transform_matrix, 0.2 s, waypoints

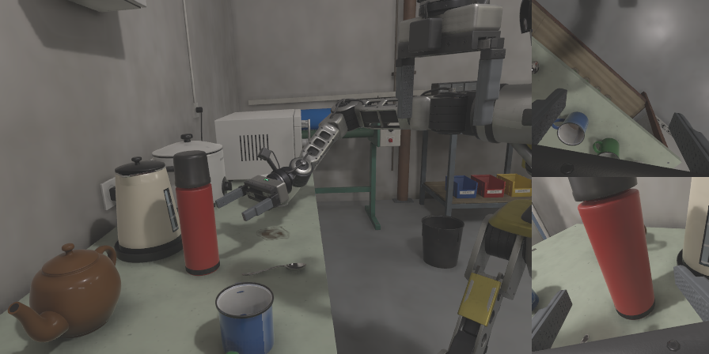R 522 -487 121, 97 -5 -22, -5 -100 -1, 110. L 458 -62 339, -1 -2 -100, 27 96 -2, 110. Camera 931 154 384, -60 -76 -25, -77 63 -6
right matrix: 0.221 -0.055 0.974 0.522 -0.019 -0.998 -0.052 -0.487 0.975 -0.007 -0.222 0.121; gripper: 0.110
left matrix: -0.963 0.268 -0.012 0.458 0.268 0.963 -0.016 -0.062 0.008 -0.018 -1.000 0.339; gripper: 0.110

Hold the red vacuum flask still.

right matrix: 0.222 -0.089 0.971 0.527 -0.018 -0.996 -0.088 -0.487 0.975 0.002 -0.223 0.114
left matrix: -0.958 0.287 -0.004 0.458 0.287 0.958 -0.001 -0.064 0.004 -0.002 -1.000 0.338
